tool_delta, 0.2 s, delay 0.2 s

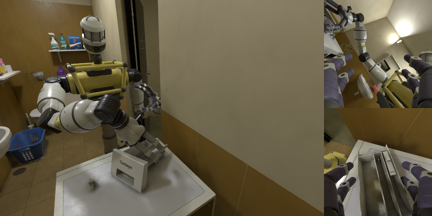R -101 515 686, 37 86 36, 74 -4 -68, 168, tips 29 -97 235, 29 96 235, -29 96 235, -29 -96 235. L -189 386 1189, -58 -42 -70, -9 -82 56, 179, tips 29 103 235, 29 -102 235, -29 -102 235, -29 102 235. Camera 588, -1 38 93, 100 2 0

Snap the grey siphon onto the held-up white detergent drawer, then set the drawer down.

R492499522499501499484t500505500i500493500m500497500r500507500 L500500500500500500500i500499500m500499500r500501500
